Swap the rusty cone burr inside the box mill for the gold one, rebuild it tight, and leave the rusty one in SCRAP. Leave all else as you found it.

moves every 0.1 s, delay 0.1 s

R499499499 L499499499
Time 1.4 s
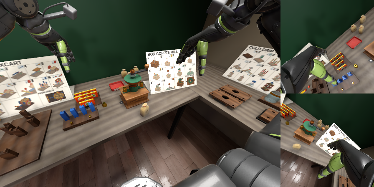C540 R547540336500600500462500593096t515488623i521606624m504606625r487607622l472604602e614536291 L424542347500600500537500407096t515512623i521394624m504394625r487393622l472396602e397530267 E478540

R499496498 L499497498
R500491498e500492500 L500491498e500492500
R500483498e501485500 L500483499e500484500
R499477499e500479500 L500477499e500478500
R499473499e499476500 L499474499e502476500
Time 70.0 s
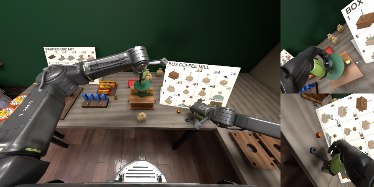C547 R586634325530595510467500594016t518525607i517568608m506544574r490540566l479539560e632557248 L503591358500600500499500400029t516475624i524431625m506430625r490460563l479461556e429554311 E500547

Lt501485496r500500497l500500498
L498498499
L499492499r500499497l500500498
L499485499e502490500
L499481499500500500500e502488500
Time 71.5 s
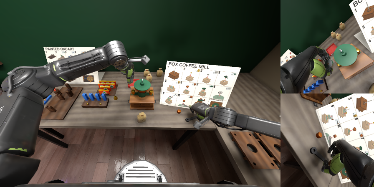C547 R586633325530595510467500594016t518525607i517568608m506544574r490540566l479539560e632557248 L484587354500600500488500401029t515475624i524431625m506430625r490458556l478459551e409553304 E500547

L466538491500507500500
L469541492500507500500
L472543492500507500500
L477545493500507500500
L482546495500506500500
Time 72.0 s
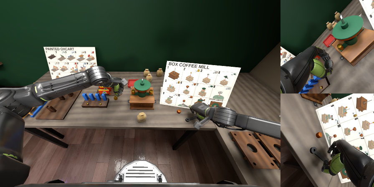C547 R587633325530595510467500594016t518525607i517568608m506544574r490540566l479539560e632557248 L466609349500600500475500403029t515475624i524431625m506430625r490458556l478459551e391564291 E500547

L488542497500505500500
L493536498500505500500e497511493
L497526498
L498518499500501500500
L500514498500501500500
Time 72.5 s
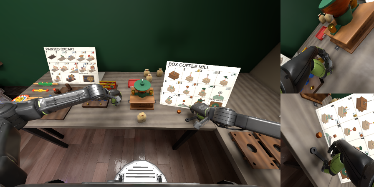C547 R587634325530595510467500594016t518525607i517568608m506544574r490540566l479539560e632557248 L461631348500600500466500406029t515475624i524431625m506430625r490458556l478459551e387572285 E500547

L500511499
L500507499
L499503499t501489498i499506499m500505499r500499500
L499501499t500496500i500502500m500502500
Lt500501500i500499500m500499500r500501500
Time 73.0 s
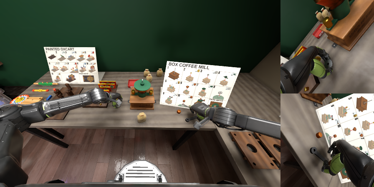C547 R587634325530595510467500594016t518525607i517568608m506544574r490540566l479539560e632557248 L461637348500600500465499406029t515475624i524431625m506430625r490458556l478459551e388575284 E500547

Lt500503500i500497500m500497500r500501500
Lt500505500i500495500m500495500
Lt500508500i500492500m500493500r500500503l500500503
Lt500506500r500501503l500501503
Lr500501507l501502506
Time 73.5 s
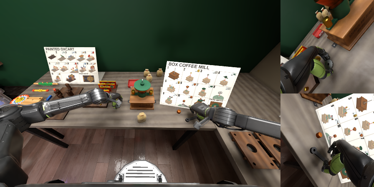C547 R587634325530595510467500594016t518525607i517568608m506544574r490540566l479539560e632557248 L461637348500600500465500406040t515481624i524426625m506425625r490459557l478459551e388575284 E500547

L499498500l500501504
L499491500l500500503
L500482499t500494500i499505500m500505500r500500504l500500503
L501469499500498500500t500495500r500500503
L502459499500495500500m500505500l501501502
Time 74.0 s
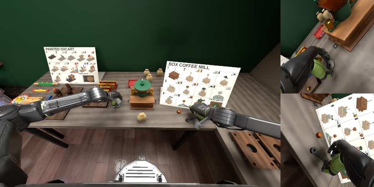C547 R587634325530595510467500594016t518525607i517568608m506544574r490540566l479539560e632557248 L461633348500600500465500406045t515483624i524423625m506423625r490460564l478460558e387574284 E500547

L504451501501494500500i500500501m500501500e502480508
L508447501500494500500t500493499i500502500m500503499r500500498l501500499e504476511
L512446502500493499500t500498500i500501500m500501500r500500499l500500499
L516447503500493500500t500492499i500505499m500505499r500500498l500500498
L521449505500493500500t500499500i500502500m500501500r500500501l500500501
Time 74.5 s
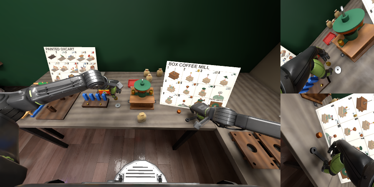C547 R587634325530595510467500594016t518525607i517568608m506544574r490540566l479539560e632557248 L464607349500600500476500403032t515476624i523428625m506428625r490460565l479461559e389563289 E500547

L525452506500493500500t500493499i500505499m500503499r500500499l500500499
L530456507500493500500t500505501i500499500m500498501r500500501l500500501e532475524
L535459508500493500500e538472524
L540465509500493500500
L544474510500494500500t500502500
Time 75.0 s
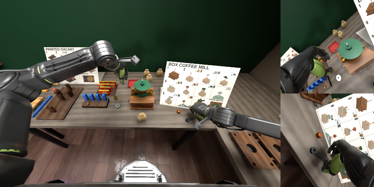C547 R587634325530595510467500594016t518525607i517568608m506544574r490540566l479539560e632557248 L479582353500600500489500401031t515476624i523430625m506429625r490460565l479461559e405550302 E500547

L544486510500494500500
L540501509500494500500
L529517507
L517527504501499499500
L507526501
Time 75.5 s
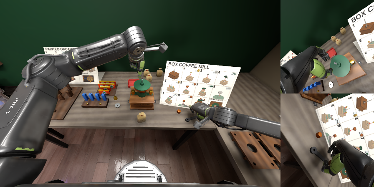C547 R586633325530595510467500594016t518525607i517568608m506544574r490540566l479539560e631557248 L501579358499600499499499400033t515478624i523429625m506429625r490460566l479461559e427546310 E500547

L501519499
L500509499
hold
hold
hold
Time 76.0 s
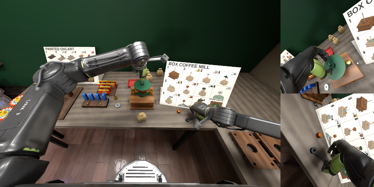C547 R586633325530595510467500594016t518525607i517568608m506544574r490540566l479539560e632557248 L503587359500600500499500400033t515478624i523429625m506429625r490460566l479461559e429551311 E500547

L498505499e499501500
L498511498e499503500
L499513498
L499511499t500495500i500504500m500506500
L499506499t500489500i500510500m500512500
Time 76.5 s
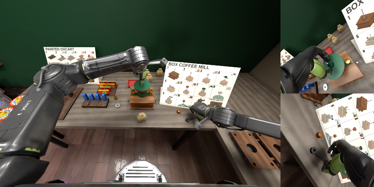C547 R586634325530595510467500594016t518525607i517568608m506544574r490540566l479539560e632557248 L503592358500600500499500400033t515478624i523429625m506429625r490460566l479461559e429553311 E500547

L499503499t500489500i500511500m500512500
Lt500491500i500510500m500506499
L499499499500500501500t500499499i500499500m500501499
Lt501492497i499502498m500504497r500500499l500500499
L499500499500500500500t501484494i498506497m500508496r500500497l501500497
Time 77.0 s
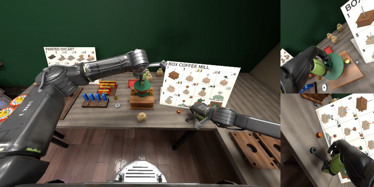C547 R586634325530595510467500594016t518525607i517568608m506544574r490540566l479539560e632557248 L503594358500600500499500400018t515471625i524438626m506438626r490460566l479461559e429554311 E500547

Lt502480493i498509497m500510496
Lt502481494r500500497l501499497
Li499509497r500500497l501500498
Ll500500498
L499497499r500500497l500500498
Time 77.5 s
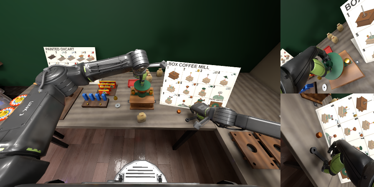C547 R586634325530595510467500594016t518525607i517568608m506544574r490540566l479539560e632557248 L503594358500600500499500400016t515469624i523437625m506439625r490460562l479460555e429554311 E500547

L499491499
L499483499r500499497l500499498
L499476498
L499471498
L499469499r499499498l500499499
